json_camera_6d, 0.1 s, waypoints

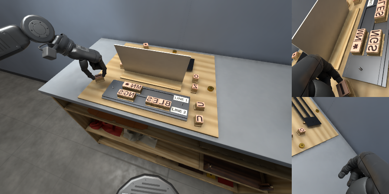R 440 -48 241, 2 63 78, -5 -78 63, 25, tips 15 19 124, 15 75 125, 7 43 74, -10 40 66, -22 39 59. L -204 -91 506, 2 64 77, -90 34 -26, 13, tips 15 -28 124, 15 -68 125, 6 -43 65, -10 -41 57, -21 -41 52. Base. Head 7 42. Camera 1270, -2 -63 -78
{"right": {"position": [0.440, -0.048, 0.241], "rotation": [-0.998, 0.052, -0.018, -0.052, -0.776, 0.629], "gripper": 0.025, "thumb": [0.015, 0.019, 0.124], "index": [0.015, 0.075, 0.125], "middle": [0.007, 0.043, 0.074], "ring": [-0.010, 0.040, 0.066], "little": [-0.022, 0.039, 0.059]}, "left": {"position": [-0.204, -0.091, 0.506], "rotation": [0.426, 0.689, -0.586, -0.904, 0.336, -0.263], "gripper": 0.013, "thumb": [0.015, -0.028, 0.124], "index": [0.015, -0.068, 0.125], "middle": [0.006, -0.043, 0.065], "ring": [-0.010, -0.041, 0.057], "little": [-0.021, -0.041, 0.052]}, "base": [0.000, 0.000, 0.000], "head": [0.120, 0.739]}

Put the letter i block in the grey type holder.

{"right": {"position": [0.441, -0.047, 0.240], "rotation": [-0.998, 0.052, -0.019, -0.052, -0.776, 0.628], "gripper": 0.025, "thumb": [0.015, 0.018, 0.124], "index": [0.015, 0.074, 0.125], "middle": [0.007, 0.043, 0.074], "ring": [-0.010, 0.040, 0.066], "little": [-0.021, 0.039, 0.059]}, "left": {"position": [-0.139, -0.079, 0.470], "rotation": [0.684, 0.539, -0.493, -0.730, 0.498, -0.468], "gripper": 0.000, "thumb": [0.016, -0.039, 0.121], "index": [0.016, -0.057, 0.122], "middle": [0.006, -0.044, 0.063], "ring": [-0.010, -0.041, 0.057], "little": [-0.022, -0.041, 0.051]}, "base": [0.000, 0.000, 0.000], "head": [0.115, 0.739]}
